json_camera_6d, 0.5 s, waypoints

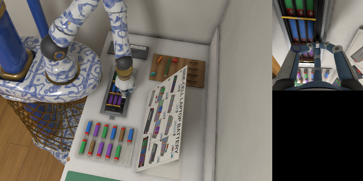R -55 15 1379, -2 54 84, 80 51 -31, 5, tips 0 -13 146, 10 6 146, -6 3 146. Base. Camera 1213, 2 -53 -85
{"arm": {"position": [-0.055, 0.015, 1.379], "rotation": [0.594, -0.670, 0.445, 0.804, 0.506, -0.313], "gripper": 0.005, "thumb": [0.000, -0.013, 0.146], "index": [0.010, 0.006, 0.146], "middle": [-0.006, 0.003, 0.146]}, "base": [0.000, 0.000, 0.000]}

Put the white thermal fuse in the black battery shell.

{"arm": {"position": [-0.055, 0.015, 1.379], "rotation": [0.594, -0.670, 0.445, 0.804, 0.506, -0.312], "gripper": 0.008, "thumb": [0.000, -0.014, 0.146], "index": [0.012, 0.007, 0.146], "middle": [-0.008, 0.004, 0.146]}, "base": [0.000, 0.000, 0.000]}
